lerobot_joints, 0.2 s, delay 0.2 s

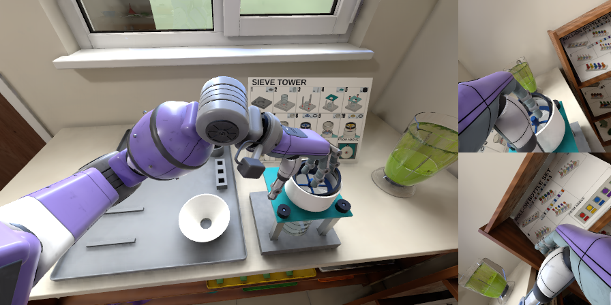R joints -38 16 4 130 67 41 43, 264 -315 94, 98 21 0, 21 -98 0, 96, tips 15 -12 123, 21 106 124, 4 106 125, -13 107 122. L joints 75 34 -41 132 57 -75 25, 431 -17 220, 8 -30 -95, -61 74 -28, 90, tips 16 26 117, 21 -57 126, 4 -101 125, -13 -57 121. Torso joints 397. Base. Head 24 43. Camera 173 34 501, 66 30 -69, 41 -91 0
{"right_j1.pos": -37.9, "right_j2.pos": 15.9, "right_j3.pos": 4.5, "right_j4.pos": 130.3, "right_j5.pos": 66.7, "right_j6.pos": 41.2, "right_j7.pos": 42.8, "right_grip.pos": 100, "right_thumb_x.pos": 14.9, "right_thumb_y.pos": -12.1, "right_thumb_z.pos": 123.0, "right_index_x.pos": 21.1, "right_index_y.pos": 105.7, "right_index_z.pos": 124.2, "right_middle_x.pos": 4.0, "right_middle_y.pos": 106.4, "right_middle_z.pos": 125.3, "right_ring_x.pos": -12.5, "right_ring_y.pos": 106.7, "right_ring_z.pos": 121.6, "left_j1.pos": 75.1, "left_j2.pos": 33.6, "left_j3.pos": -41.0, "left_j4.pos": 131.9, "left_j5.pos": 57.3, "left_j6.pos": -75.3, "left_j7.pos": 24.5, "left_grip.pos": 94, "left_thumb_x.pos": 15.9, "left_thumb_y.pos": 26.5, "left_thumb_z.pos": 116.9, "left_index_x.pos": 21.1, "left_index_y.pos": -56.7, "left_index_z.pos": 125.7, "left_middle_x.pos": 4.4, "left_middle_y.pos": -101.0, "left_middle_z.pos": 125.2, "left_ring_x.pos": -12.9, "left_ring_y.pos": -57.4, "left_ring_z.pos": 121.4, "t1.pos": 396.8, "forward.pos": 0.0, "left.pos": 0.0, "turn_left.pos": 0.0, "pan.pos": 24.1, "tilt.pos": 43.4}

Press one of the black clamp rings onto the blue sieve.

{"right_j1.pos": -37.9, "right_j2.pos": 15.9, "right_j3.pos": 4.5, "right_j4.pos": 130.3, "right_j5.pos": 66.8, "right_j6.pos": 41.1, "right_j7.pos": 42.7, "right_grip.pos": 100, "right_thumb_x.pos": 14.9, "right_thumb_y.pos": -12.0, "right_thumb_z.pos": 123.1, "right_index_x.pos": 21.1, "right_index_y.pos": 105.6, "right_index_z.pos": 124.2, "right_middle_x.pos": 3.9, "right_middle_y.pos": 106.3, "right_middle_z.pos": 125.3, "right_ring_x.pos": -12.6, "right_ring_y.pos": 106.7, "right_ring_z.pos": 121.6, "left_j1.pos": 69.1, "left_j2.pos": 35.8, "left_j3.pos": -39.5, "left_j4.pos": 133.5, "left_j5.pos": 54.6, "left_j6.pos": -67.0, "left_j7.pos": 20.6, "left_grip.pos": 94, "left_thumb_x.pos": 15.8, "left_thumb_y.pos": 26.9, "left_thumb_z.pos": 117.3, "left_index_x.pos": 21.0, "left_index_y.pos": -56.6, "left_index_z.pos": 125.7, "left_middle_x.pos": 4.4, "left_middle_y.pos": -100.8, "left_middle_z.pos": 125.2, "left_ring_x.pos": -12.8, "left_ring_y.pos": -56.6, "left_ring_z.pos": 121.1, "t1.pos": 396.8, "forward.pos": 0.0, "left.pos": 0.0, "turn_left.pos": 0.0, "pan.pos": 24.1, "tilt.pos": 43.4}
